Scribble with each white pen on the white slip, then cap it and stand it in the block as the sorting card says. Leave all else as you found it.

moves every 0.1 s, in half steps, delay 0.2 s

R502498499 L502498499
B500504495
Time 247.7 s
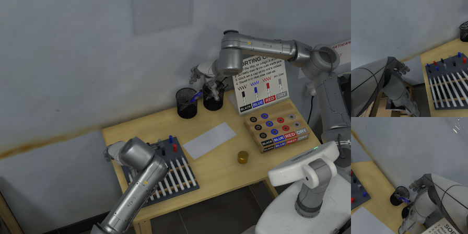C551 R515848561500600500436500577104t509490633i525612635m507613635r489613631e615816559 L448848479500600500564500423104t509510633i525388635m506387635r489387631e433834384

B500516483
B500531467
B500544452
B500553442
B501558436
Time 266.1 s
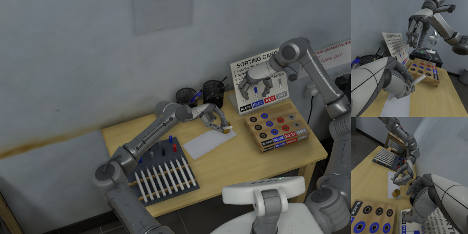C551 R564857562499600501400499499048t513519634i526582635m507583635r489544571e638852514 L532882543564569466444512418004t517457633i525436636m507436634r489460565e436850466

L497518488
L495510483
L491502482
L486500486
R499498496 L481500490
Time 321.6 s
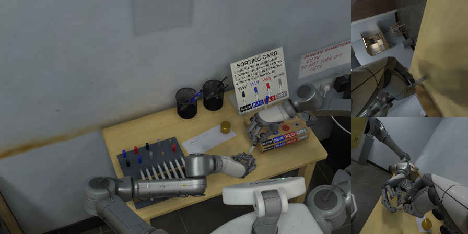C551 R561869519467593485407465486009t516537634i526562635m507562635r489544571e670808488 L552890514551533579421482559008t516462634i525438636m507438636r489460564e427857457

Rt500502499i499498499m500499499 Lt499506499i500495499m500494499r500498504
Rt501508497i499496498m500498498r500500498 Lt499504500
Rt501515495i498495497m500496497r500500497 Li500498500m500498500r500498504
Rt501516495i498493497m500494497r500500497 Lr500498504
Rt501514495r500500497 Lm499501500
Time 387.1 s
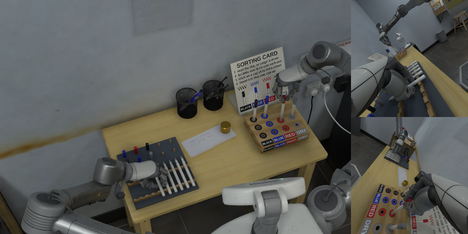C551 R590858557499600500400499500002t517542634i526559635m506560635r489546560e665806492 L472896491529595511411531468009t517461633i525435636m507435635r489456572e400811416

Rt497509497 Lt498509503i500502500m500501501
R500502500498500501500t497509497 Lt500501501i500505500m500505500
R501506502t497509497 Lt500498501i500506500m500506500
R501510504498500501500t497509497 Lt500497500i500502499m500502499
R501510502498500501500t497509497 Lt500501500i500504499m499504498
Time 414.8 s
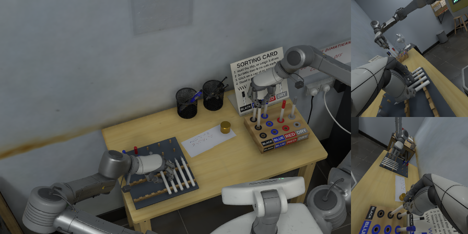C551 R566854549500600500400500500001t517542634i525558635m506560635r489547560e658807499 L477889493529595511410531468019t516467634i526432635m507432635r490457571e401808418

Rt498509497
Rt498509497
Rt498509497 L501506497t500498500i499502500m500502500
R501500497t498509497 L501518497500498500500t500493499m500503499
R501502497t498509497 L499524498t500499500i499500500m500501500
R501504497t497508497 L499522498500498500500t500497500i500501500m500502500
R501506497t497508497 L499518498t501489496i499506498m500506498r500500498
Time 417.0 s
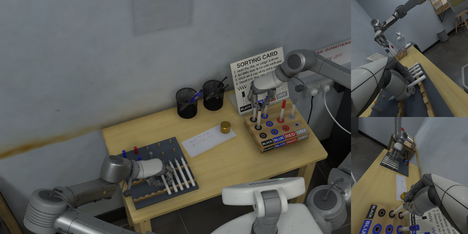C551 R567858549499600500400499500001t517541634i525557635m506560635r489547560e658809499 L477896493529595511411531467008t517460634i526436636m507436636r490457572e400812419

R504510499t496509497 Lt502477489i497514494m499514493
R502512499501500502500t496509497 Lt503474488i497516494m499515493r500500497
R500514500t496509497 Lt502474488m499515493r500500497
R499516498t496509497 Lt502475489i497516494r500500497
R499514498t496509497 Lt502475488r500500497
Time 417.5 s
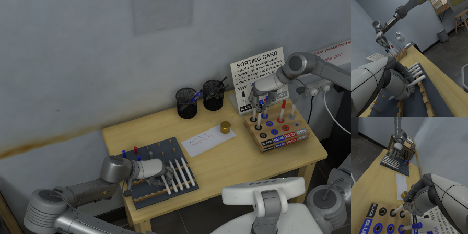C551 R567862550496600499400496500001t517541634i525557635m506560635r489547560e659811499 L477896493529595511411531467004t517458633i526437635m507437635r490456568e400812419

R501510497t496509497 L502492499t502475488r500500497
Rt496509497 L502472499t502475488r500499497
R501500497t496509497 L520454511495498498500t502474489r500499497
Rt496509497 L549450530484492493500t502474489
Rt496509497 L578454548477488490500t502474488m500513494r499499498
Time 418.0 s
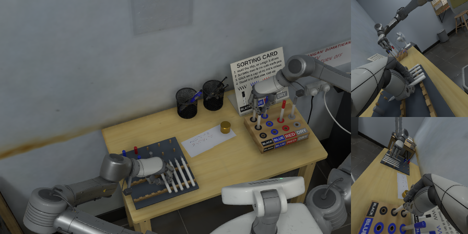C551 R567865550496600499400496500001t517541634i525557635m506560635r489547560e660812499 L478893494529595510411531466004t517459633i526438636m506438635r490456563e400811419

R500500500t496509497 L596460563471484488500t502473488i497514494
Rt496509497 L603464568469484487500t502473487r500499499e568480604
Rt496509497 L604466570468484485500t502473487r500499499e573484600
Rt496509497 L603466573468482485500t502473487
Rt496509497 L602466576468482485500t502473488
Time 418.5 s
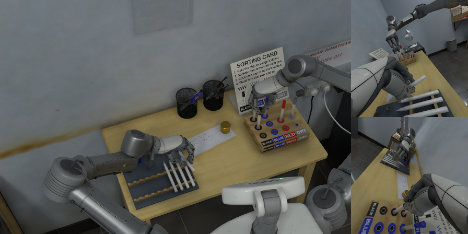C551 R567865550497600499400497500001t517541634i525557635m506560635r489547560e660812499 L500882508539592491419529449004t517459633i525439635m508439635r489454561e412803438

Rt496509497 L600470576468482485500t502473488
Rt496509497 L598474577470480484500t502473488
Rt496509497 L585490571471482486500t502473487
Rt496509497 L565514560473484487500t502473487
Rt496509497 L543534543478486489500t502473487
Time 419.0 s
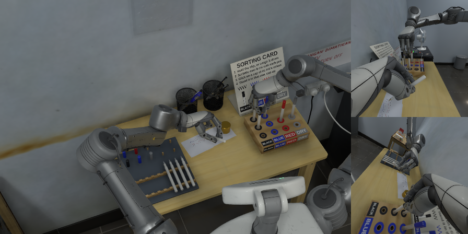C551 R568865550496600499400496500001t517541634i525557635m506560635r489547560e660812499 L527874528553580471432520430004t517459633i525439635m508439635r489454560e435801461

Rt496509497 L522544528484488491500t502473488
Rt496509497 L508536514489490494500t502473488
Rt496509497 L501518504t502473488
Rt496509497 Lt502473487
Rt496509497 Lt502473487
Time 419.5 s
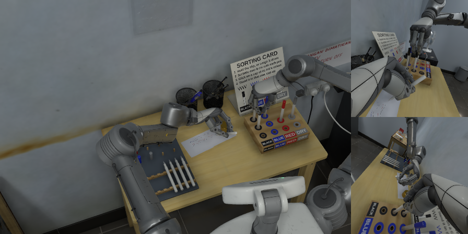C551 R567865550496600499400496500001t517541634i525557635m506560635r489547560e660812499 L536882537562570463440512421004t517459633i525439635m508439635r489454560e446810471

Rt496509497 Lt502473487
Rt496509497 Lt502473487
Rt496509497 Lt502473487
Rt496509497 L495498498t502473488
Rt496509497 Lt502473488
Rt496509497 Lt502473488
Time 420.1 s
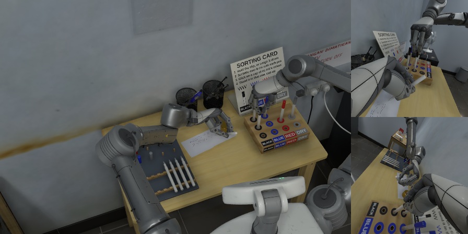C551 R568865550496600499400496500001t517541634i525557635m506560635r489547560e660812499 L536882537562570464441512420004t517459633i525439635m508439635r489454560e446811471

Rt496509497 Lt502473487
Rt496509497 Lt502473487
Rt496509497 Lt505473488r500503502
Rt496509497
Rt496509497 Lr500503502
Rt496509497 Lr500503502
Rt496509497
Rt496509497 Lr500503502
Rt496509497
Rt496509497
Rt496509497
Rt496509497
Rt496509497
Rt496509497
Rt496509497
Rt497506498i499497499m500496498 L499500496
Rt499502499i500499499m500499499 L499508496500502500500
Rt500499500i500501500m500501500 L500516496
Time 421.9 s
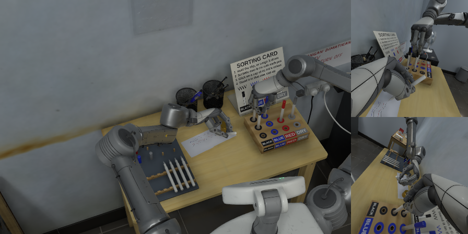C551 R568865550496600499400496500001t517541634i525557635m506560635r489547560e660812499 L536882537562570464441512420004t517459633i525439635m508439635r489461565e446811471

L501520493
Rt500499500i500501500m500501500 L498518490
Ri500501500m500501500 L494510485
Rt500497500i500503500m500503500 L489502483
Rt499494500i500510500m500507500r500499503 L484500487
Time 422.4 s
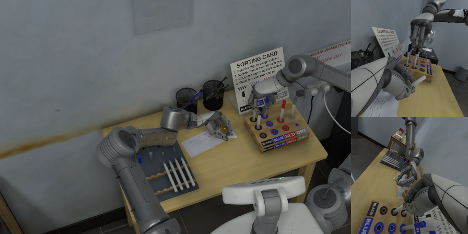C551 R568865550496600499400496500005t517540634i526559635m506562635r489547560e660812499 L536886536562570463440512421004t517459633i525439635m508439635r489461565e445814472

Rt498490500i500514500m500511500r500499506 L482500492499500498500
Rt498488500i500514500m500511500r500499506 L480500493
R499496498t499492500i500508500r500499506 L478500494
R499484496m501503500r500498505 L481498490
R499470496 L485498484
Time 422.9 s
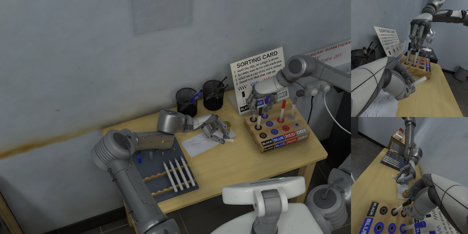C551 R568865550496600499400496500027t515530634i526573635m506573635r489545566e660812499 L532887534562569464440512421004t517459633i525439635m508438635r489461565e442814470

R499462498r500499502 L488498481
R499460498 L488498481
R499462496r500500501 L486500486
R499466496 L482500492
R499478498 L478500494
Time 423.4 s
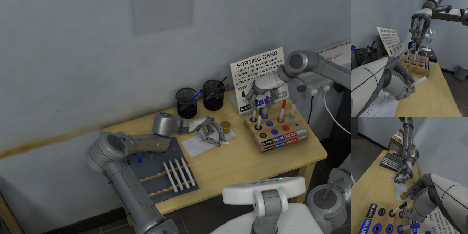C551 R568858550496600499400496500034t515526634i526576635m507576635r489543571e659810499 L528887530562569464440512421004t517459633i525439635m508438635r489461565e438814467

L478498494
L481498490
L486498486
L488500481
L488500481
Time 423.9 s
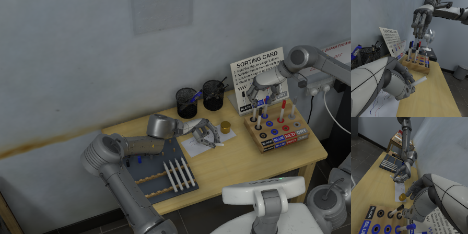C551 R568854550496600499400496500034t514526634i526576635m507576635r489544571e659809498 L523887529562569464440512421004t517459633i525439635m508438635r489461565e435813465

L484498487
L480498493
L479498496
L481500495
L483500490500500500500
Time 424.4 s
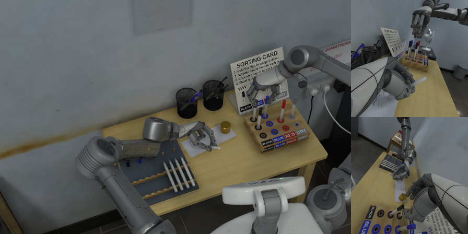C551 R568854550496600499400496500034t514526634i526576635m507576635r489544571e659809498 L519887526562569464440512421004t517459633i525439635m508438635r489461565e431813462

L485498484
L487490488
L488482492
L495470487
L503462480e500468489
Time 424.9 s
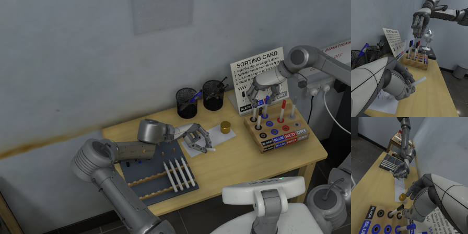C551 R568854550496600499400496500034t514526634i526576635m507576635r489544571e659809498 L515886524562569464440512421004t517459633i525439635m508439635r489461565e428812460

L509462475
L511468474
L508478482
L504490490
L502496495
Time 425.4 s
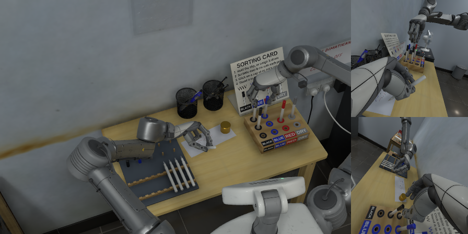C551 R568854550496600499400496500034t514526634i526576635m507576635r489544571e659809498 L516878519562570464440512421004t517459633i525439635m508439635r489461565e427804456

hold
hold
hold
Rt500503500i500497500m500497500 L505494496512506504500
Rt500501500i500499500m500499500 L515490494526512507500
Rt500506499i500497499m500497499r500500498 L525486492542518509500
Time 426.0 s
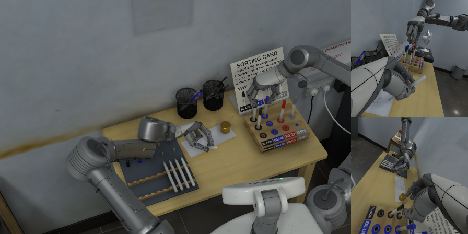C551 R568854550496600499400496500034t514526634i526576635m507576635r489544571e659809498 L517877518562569463440512421004t517459633i525439635m508439635r489461565e427803455

Rt500501500i500498500m500498500r499500500 L530484490552524511500
Rt500502500i500499500m500499500r499500500 L533482487559528513500
Rt500506499i500497500m500497500r500500499 L538480487564528513500
Rt500500501i500499500m500499500r501500500 L539484484566530514500
Rt500503500i500498500m500498500 L537488485566530514500
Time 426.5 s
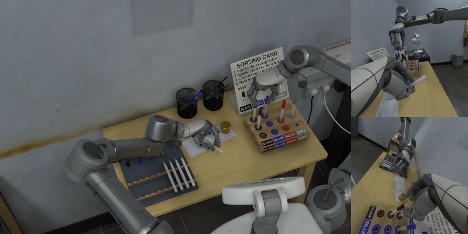C551 R568854550496600499400496500027t515529634i526572635m507572635r489543571e659809498 L523875517550585484425533443004t517459633i525439635m508439635r489461565e425805454

Rt499497501i500501501m500501501r500500501 L537496485566530514500
R494498496 L537502485566530514500
R477498490500496500500i500501500 L537510485565530512500
R453498480499494498500 L535516486565530512500
R423500470501490497500 L533520487566530514500
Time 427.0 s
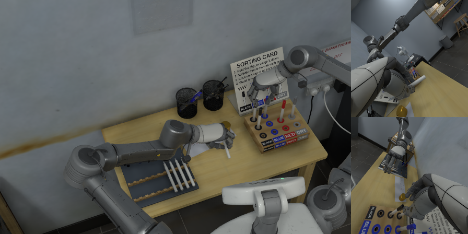C551 R567854550496600499400496500025t515531634i526572636m507571635r489544571e659809499 L533873516538588527410542490004t517459633i525439635m508439635r489461565e423814455

R400502465502488499500e441492541 L533520487566530514500
R386510462502488499500 L534522488566530514500
R379518462502488499500 L534522488564530515500
R376526466500490500500 L532522489564530513500
R378528469500492500500 L532524489562528514500
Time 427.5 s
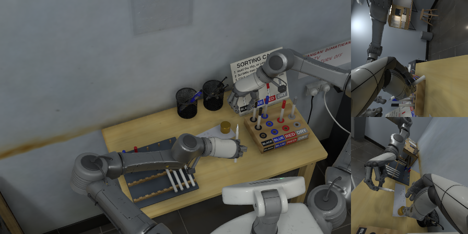C551 R546855543498600499400498491026t515530634i526572635m507572636r489544571e646807507 L543877515540565565409520536004t517459633i525439635m508439635r489461565e424828458

R377530468500492500500 L525532492552522511500
R377530468503492501500 L519538494538518508500
R377532468503492501500 L511540496519510505500
R376530470503492501500 L503536497507504501500
R376530470503490501500 L500522496
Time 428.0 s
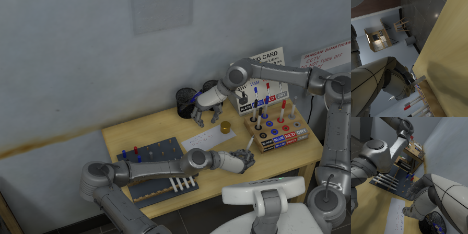C551 R514863535500600498402499482026t515530634i526572635m507572636r489544571e620809519 L551884514551533579420486558004t517459633i525439635m508439635r489461565e427844461

R377530468503492501500 L499510498
R378530469503492501500
R380532471501492502500
R397540475501494502500
R420548478503496501500
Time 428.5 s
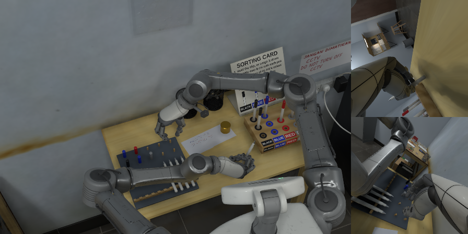C551 R481872527501600499403500474026t515530634i526572635m507572636r489544571e588814522 L551890514553530579421483559004t517459633i525439635m508439635r489461565e428850460

R456548487503496501500
R485542495
R500526500
R502512499
hold
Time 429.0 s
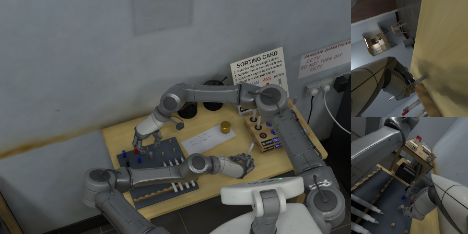C551 R464884523501600499405501470026t515530634i526572635m507572636r489544571e570823519 L551890514553531579421483559004t517459633i525439635m508439635r489461565e428850460

hold
hold
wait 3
R504498499
R504498500 L504498499
hold
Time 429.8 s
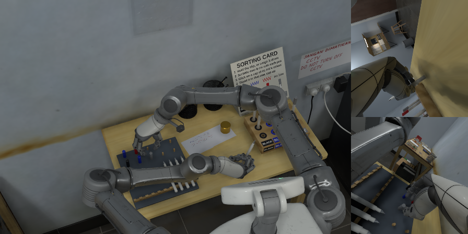C551 R464885523500600500405500470026t515530634i526572635m507572636r489544571e570824520 L551890514553531579421483559004t517459633i525439635m508439635r489461565e428850460

hold
R503498497
hold
R502500499t500502500i500499500m500498500
R502510499500502500500t501506500i500496500m500494500
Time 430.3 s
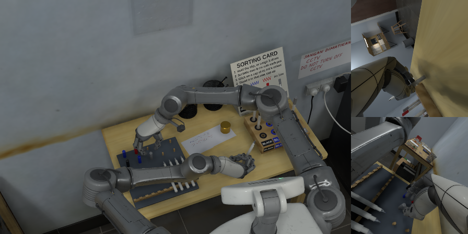C551 R464885523500600500405500470026t515530634i526572635m507572636r489544571e571824520 L551890514553531579421484559004t517459633i525439635m508439635r489461565e428850460

R504520499
R506524498501502502500t501505500i500495500m500494500
R504524499t501505500i500495500m500494500
R502518499t501504500i500495500m500494500
R501510497t501504500i500495500m500494500
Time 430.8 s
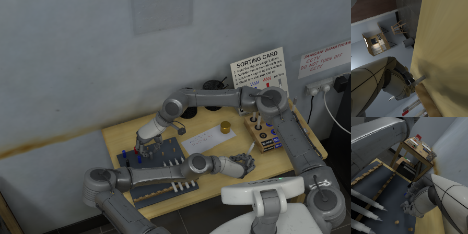C551 R465890523500600500404500471014t516536634i526567635m507565636r489544571e571826520 L551890514553531579421483559004t517459633i525439635m508439635r489461565e428850460

Rt501504500i500495500m500494499
R502500499t500499500i500495500m500499499
Rt500502499i500499499m500498499
R501496497t501509497i499498498m499496498r500500499
R501478497t502514496i499496498m499494498r500500497
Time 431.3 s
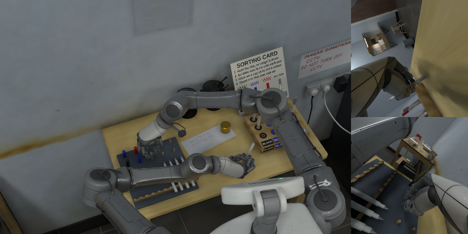C551 R465892523500600500404500471005t516538635i526561636m507559635r489544571e571828520 L551890514553531579421483559004t517459633i525439635m508439635r489461565e428850460

R504456500t501512496
R520440503t501510497i499494499r500500497
R544436508497502503500t500509497i498494498r500500497
R581442519496502506500t500509497i498493497r500500497
R613450528495504509500t500511496i498493497m500494497r500501497
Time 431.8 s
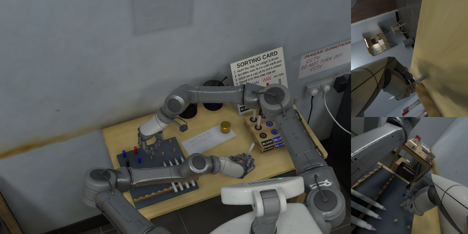C551 R467883524499600500404499471002t517542634i526562636m506558635r489544568e573823520 L551890514553531579421484559004t517459633i525439635m508439635r489461565e428850460

R627452531493504509500t501513495i498492497r500501497
R631452531491504510500t501514495m500494497r500501497
R629454530493502509500t500514495r500501497
R629454530493502509500t500513495
R629454530492504507500t500513495r500501498
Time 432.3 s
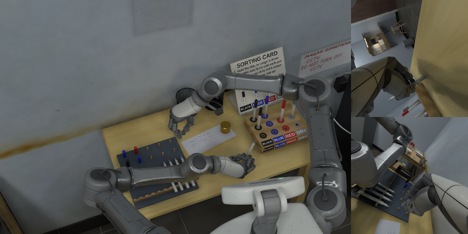C551 R497869531490599496404489475001t517542634i525561635m507557635r489545563e604818523 L552890514553531579421483559004t517459633i525439635m508439635r489461565e428850460

R630454529490504508500t500513495r500501499
R632458518491504510500t500513495
R634464500492504512500t500513495
R633476470490504513500t500513496
R625490447488504513500t500513496
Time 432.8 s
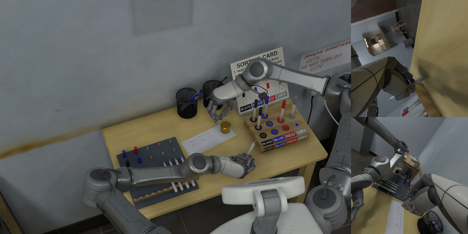C551 R531858538480598491404479480001t517542633i525561635m507557635r489546560e637819515 L552890514553531579421483559004t517459633i525439635m508439635r489461565e428850460

R608500437489504511500t500513496
R589508436492502507500t500513495
R563512449495500504500t499513495
R542514464t499513495
R521510478t499513495i499491497
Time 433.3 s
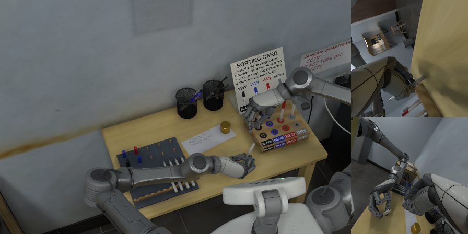C551 R559857524470594486407468485001t517542634i525561635m507557635r489546560e667820494 L552890514553531579421483559004t517459633i525439635m508439635r489461565e428850460

R508504488t499511497i499492498m499496498
Rt498508498i499494498
Rt498508498
Rt498509497m500497499
Rt498510497
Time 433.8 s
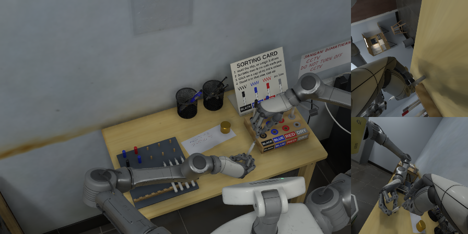C551 R563858521470594484407467485002t517541634i526561635m506557635r489546560e672819488 L552890514552531579421483559004t517459633i525439635m508439635r489461565e428850460

Rt498510497
Rt498509496
Rt498509497
Rt498509497
Rt498509497
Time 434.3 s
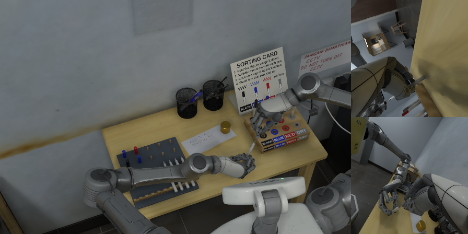C551 R563858521470594484407467485002t517541634i526561635m506557635r489546560e672819488 L552890514553531579421483559004t517459633i525439635m508439635r489461565e428850460

Rt498509497
R499498496t498509497
Rt497509497
R497498497t497509497
Rt497509497
Rt497509497
Rt497509497
R500502496501502504500t497509497
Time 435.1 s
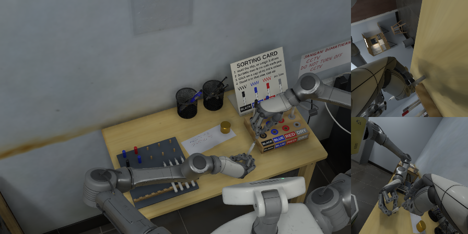C551 R563858520470594484407467485002t517541634i526561635m506557635r489546560e672819488 L552890514552531579421483559004t517459633i525439635m508439635r489461565e428850460

R501508493504504509500t497509497
R500514494504502509500t497509497
R495520493t497509497
R491526493t497509497
R489526494t496509497
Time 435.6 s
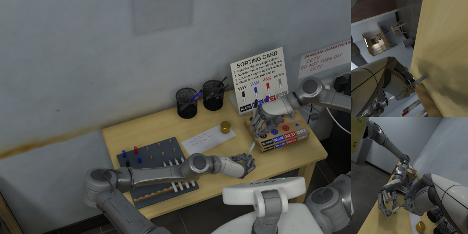C551 R563861520465593486408463485002t517541634i526561635m506557635r489546560e674820486 L552890514553531579421483559004t517459633i525439635m508439635r489461565e428850460

R491522493t496509497
R493518492t496509497
R493512494t496509497
Rt496509497
Rt496509497
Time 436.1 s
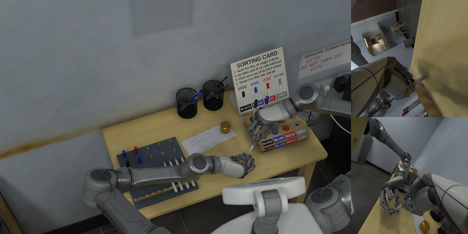C551 R561867519465593486408463485002t517541634i526561635m506557635r489546560e673823488 L552890514552531579421483559004t517459633i525439635m508439635r489461565e428850460

R499498498t496509497
Rt496509497
Rt498504499i499497499m500498499
Rt500501500i500499500m500499500
Rt500499500i500501500m500501500
